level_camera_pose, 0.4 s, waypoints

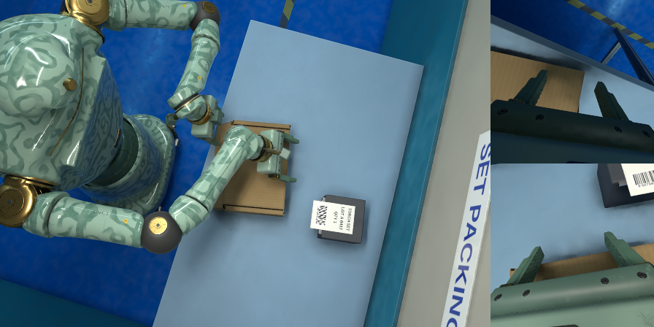R 120 1164 229, 68 73 -7, -9 -1 -100, 100. L -92 1193 329, 30 95 -6, 11 3 99, 78. Base. Camera 1241, -1 98 19, 100 1 0
R530791307568573493491499400100 L477798332530595494511503599078 B500500500

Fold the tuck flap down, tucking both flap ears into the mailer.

L484802332530595495510502599078
